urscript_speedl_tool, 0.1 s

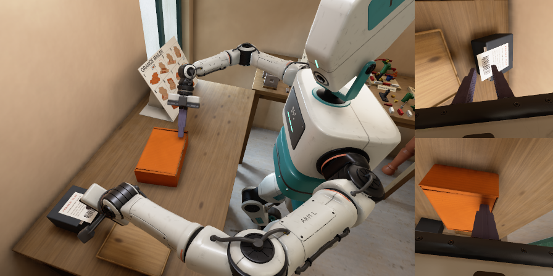R -76 656 672, -7 82 -57, 99 0 -12, 0. L -301 646 318, -54 78 30, -76 -61 22, 36. Base. Camera 1547, 4 71 71, 100 -6 0

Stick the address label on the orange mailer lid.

speedl(in_tool([0.000, 0.000, 0.000, 0.00, 0.00, 0.00]), a=5) # right
rq_move(255) # right
speedl(in_tool([0.001, 0.005, 0.046, 0.00, 0.00, 0.00]), a=5) # left
rq_move(182) # left
set_base([0.000, 0.000, 0.00])
